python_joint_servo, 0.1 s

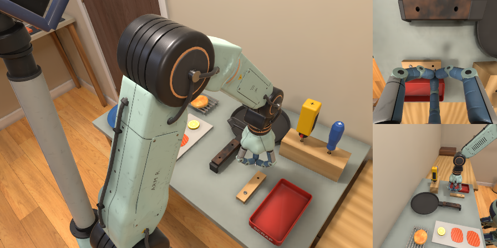R joints -8 11 119 -1 40 28, 383 55 81, 0 1 -100, 94 -33 0, 5, tips 0 -10 133, 9 5 133, -10 5 133. Torso joints 249. Base. Camera -15 -277 768, 34 62 -70, 81 -58 -12
arm.servo_j([-0.134, 0.194, 2.083, -0.023, 0.704, 0.492])
arm.gripper.move(0.005)
arm.move_thumb(0.000, -0.010, 0.133)
arm.move_index(0.009, 0.005, 0.133)
arm.move_middle(-0.010, 0.005, 0.133)
torso.move(0.249)
base.move(0.000, 0.000, 0.000)

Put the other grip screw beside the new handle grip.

arm.servo_j([-0.096, 0.238, 2.110, -0.025, 0.639, 0.463])
arm.gripper.move(0.000)
arm.move_thumb(0.000, -0.006, 0.130)
arm.move_index(0.001, 0.001, 0.128)
arm.move_middle(-0.002, 0.001, 0.128)
